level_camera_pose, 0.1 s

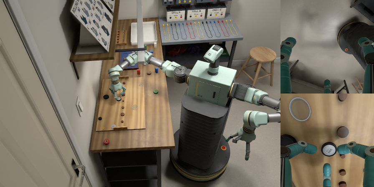R -270 1409 1397, 0 100 0, 82 0 -58, 47, tips 0 -32 132, 27 16 132, -28 15 132. L 497 1238 790, 0 100 0, -88 0 48, 142, tips 0 82 147, 71 -41 147, -71 -41 147. Base. Camera 1451, -5 71 71, 100 6 0
R433852599500600500582500442047t500500500i500500500m500500500 L624810447500600500412500548142t500500500i500500500m500500500 B500500500

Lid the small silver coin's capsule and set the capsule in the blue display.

R427849611500600500582500442048i499499500
